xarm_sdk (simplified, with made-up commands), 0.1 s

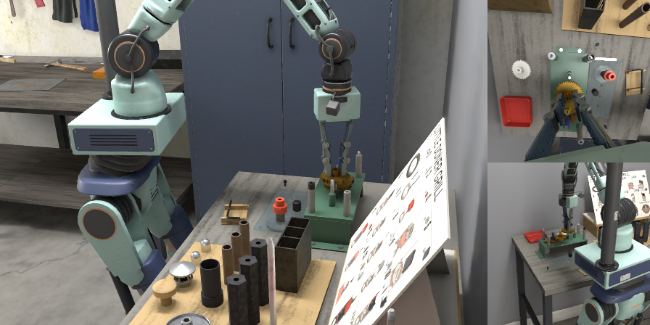R 510 -70 152, 0 0 -100, -99 -16 0, 19. Base. Camera 490 -1288 672, -15 91 -38, 99 14 -5
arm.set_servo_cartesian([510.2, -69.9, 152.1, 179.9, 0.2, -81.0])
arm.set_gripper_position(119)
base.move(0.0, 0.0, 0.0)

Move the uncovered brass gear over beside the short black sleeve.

arm.set_servo_cartesian([509.0, -77.1, 181.9, 180.1, 0.2, -81.0])
arm.set_gripper_position(0)
base.move(-0.2, 0.1, 0.0)
